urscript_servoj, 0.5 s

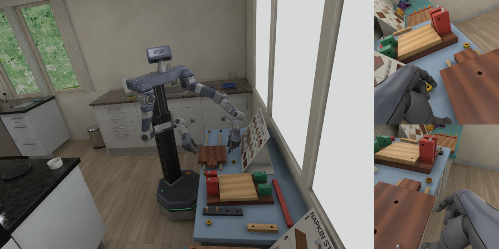R joints 85 9 -120 112 -29 -79 97, 454 -116 71, 40 31 -87, 61 -79 0, 43, tips 15 7 125, 16 86 126, 6 43 74, -10 40 66, -21 39 60. L joints 15 68 -78 35 106 -56 -35, 632 36 73, -25 -24 -94, -68 73 0, 43, tips 15 -7 125, 15 -87 126, 6 -43 74, -10 -40 66, -22 -39 60. Torso joints 659. Base. Camera 1424 -927 887, -71 56 -43, 66 74 -13
servoj([1.4913, 0.1597, -2.0870, 1.9546, -0.5075, -1.3816, 1.6938]) # right
rq_move(141) # right
set_thumb([0.015, 0.007, 0.125]) # right
set_index([0.016, 0.086, 0.126]) # right
set_middle([0.006, 0.043, 0.074]) # right
set_ring([-0.010, 0.040, 0.066]) # right
set_little([-0.021, 0.039, 0.060]) # right
servoj([0.2544, 1.1907, -1.3680, 0.6154, 1.8561, -0.9759, -0.6121]) # left
rq_move(141) # left
set_thumb([0.015, -0.007, 0.125]) # left
set_index([0.015, -0.087, 0.126]) # left
set_middle([0.006, -0.043, 0.074]) # left
set_ring([-0.010, -0.040, 0.066]) # left
set_little([-0.022, -0.039, 0.060]) # left
set_torso([0.659])
set_base([0.000, 0.000, 0.0000])

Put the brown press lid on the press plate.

servoj([1.4820, 0.1912, -2.1172, 1.8659, -0.5148, -1.3144, 1.7871]) # right
rq_move(140) # right
set_ring([-0.010, 0.040, 0.067]) # right
servoj([0.2097, 1.1527, -1.3848, 0.5361, 1.8955, -0.9432, -0.6902]) # left
rq_move(140) # left
set_thumb([0.015, -0.007, 0.124]) # left
set_middle([0.006, -0.043, 0.075]) # left
set_little([-0.021, -0.039, 0.060]) # left
set_base([0.000, 0.000, 0.0002])
